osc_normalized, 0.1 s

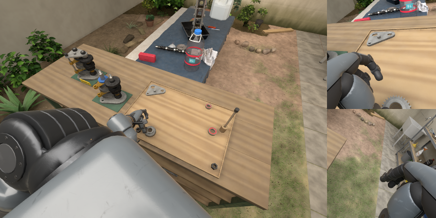R 486 -381 331, 0 0 -100, 100 0 0, 96, tips 17 -13 122, 29 106 123, 6 107 125, -18 107 121. L 315 370 77, 27 -28 -92, -63 -77 5, 30, tips 17 -14 109, 27 -78 110, 6 -44 75, -13 -40 67. Base. Head 43 54. Camera 103 50 720, 43 40 -81, 68 -73 0

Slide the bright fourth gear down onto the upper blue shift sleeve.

[0.000, 0.000, 0.000, 0.000, 0.000, 0.000, -1.00, 0.000, 0.000, 0.000, 0.000, 0.000, 0.000, 0.000, 0.000, 0.000, 0.000, 0.000, 0.000, -0.003, -0.032, -0.051, -0.002, 0.006, -0.039, 0.37, 0.000, 0.000, 0.000, 0.000, 0.000, 0.000, 0.000, 0.000, 0.000, 0.000, 0.000, 0.000, 0.000, 0.000, 0.000, 0.000, 0.000]
